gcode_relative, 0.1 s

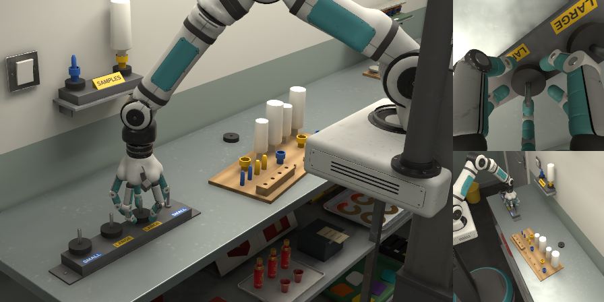R 531 321 58, 0 0 -100, 100 1 0, 59, tips 0 -38 146, 36 -12 146, 22 31 146, -22 30 146, -36 -11 146. Base. Camera -490 1265 865, 57 -70 -42, -76 -64 4

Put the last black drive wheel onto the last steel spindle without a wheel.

G91 G1 X-0.4 Y-0.9 Z18.4 A0.0 B0.0 C0.0 S58.9
